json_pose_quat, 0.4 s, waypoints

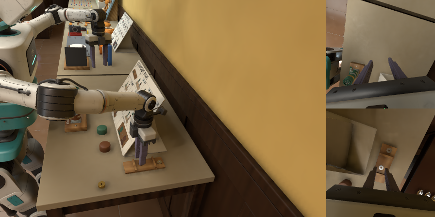R 517 -328 39, 0 0 -100, 18 -98 0, 30. L 420 300 183, 0 0 -100, 92 38 0, 58. Base. Camera 320 -1003 693, 31 80 -51, 95 -30 11
{"right": {"position": [0.517, -0.328, 0.039], "rotation": [0.000, -0.996, -0.088, -0.001], "gripper": 0.030}, "left": {"position": [0.420, 0.300, 0.183], "rotation": [0.001, 0.555, 0.832, -0.001], "gripper": 0.058}, "base": [0.000, 0.000, 0.000]}

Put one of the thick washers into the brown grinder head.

{"right": {"position": [0.517, -0.329, 0.020], "gripper": 0.026}}
